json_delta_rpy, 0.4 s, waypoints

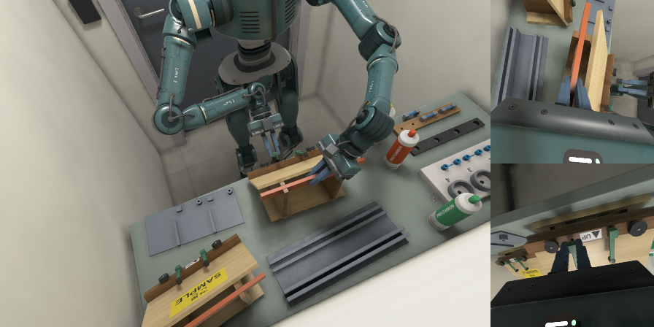R 391 -112 81, 82 -5 -58, 6 100 0, 15. L 578 -84 194, -4 -58 -81, -100 6 1, 9. Base. Camera 839 -321 842, -51 12 -86, 38 92 -10

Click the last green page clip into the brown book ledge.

{"right": {"position": {"x": 12.7, "y": -1.0, "z": -8.7}, "rotation": {"roll": -0.1, "pitch": -0.7, "yaw": 0.0}, "grip": 0.00}, "left": {"position": {"x": -0.2, "y": -0.3, "z": -0.9}, "rotation": {"roll": 0.0, "pitch": 0.1, "yaw": 0.0}, "grip": 0.00}, "base": {"forward": -0.1, "left": 0.0, "turn_left": 0.0}}
